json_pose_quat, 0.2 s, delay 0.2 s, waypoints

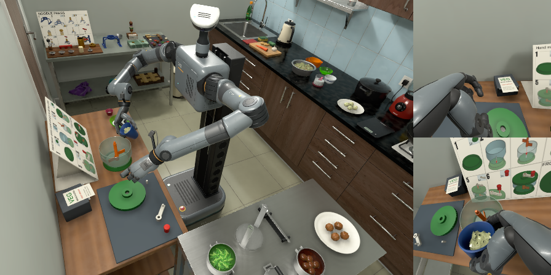R 427 -30 964, -31 76 -57, 81 -10 -58, 53, tips 16 10 123, 27 81 124, 6 79 124, -14 43 56. L 516 302 1026, 18 -45 -88, -93 -36 0, 21, tips 17 -20 107, 26 -72 109, 6 -44 75, -13 -40 66. Base. Camera 697 1022 1892, -45 -60 -66, -86 50 12
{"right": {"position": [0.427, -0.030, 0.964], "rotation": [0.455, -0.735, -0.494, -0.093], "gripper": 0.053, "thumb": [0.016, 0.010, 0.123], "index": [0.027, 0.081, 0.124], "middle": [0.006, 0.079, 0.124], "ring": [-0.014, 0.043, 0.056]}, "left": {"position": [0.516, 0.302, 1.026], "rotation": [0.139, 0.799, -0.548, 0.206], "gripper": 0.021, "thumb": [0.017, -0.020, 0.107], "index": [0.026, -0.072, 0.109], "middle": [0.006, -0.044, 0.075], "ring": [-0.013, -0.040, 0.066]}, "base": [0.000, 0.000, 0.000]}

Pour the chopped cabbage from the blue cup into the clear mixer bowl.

{"right": {"position": [0.424, -0.021, 0.967], "rotation": [0.486, -0.755, -0.435, -0.061], "gripper": 0.039, "thumb": [0.018, 0.027, 0.122], "index": [0.026, 0.073, 0.124], "middle": [0.006, 0.070, 0.123], "ring": [-0.013, 0.042, 0.056]}, "left": {"position": [0.516, 0.301, 1.026], "thumb": [0.017, -0.021, 0.108], "index": [0.026, -0.072, 0.108], "ring": [-0.013, -0.041, 0.066]}, "base": [0.000, 0.000, 0.001]}
